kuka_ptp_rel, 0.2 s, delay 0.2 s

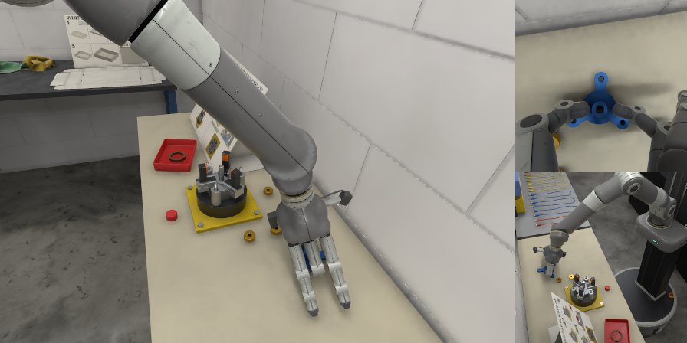R joints -4 46 -23 94 9 31 90, 701 -188 14, 24 -20 -95, -54 -84 4, 36, tips 0 -30 158, 30 125 157, 0 29 160, -30 123 158. Torso joints 756. Camera 337 -386 523, 54 59 -60, 77 -64 7

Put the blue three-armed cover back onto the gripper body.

GRIP(23.3)
SET_thumb({thumb_x 0.0, thumb_y -0.9, thumb_z 0.0})
SET_middle({middle_x 0.0, middle_y -4.0, middle_z 0.0})
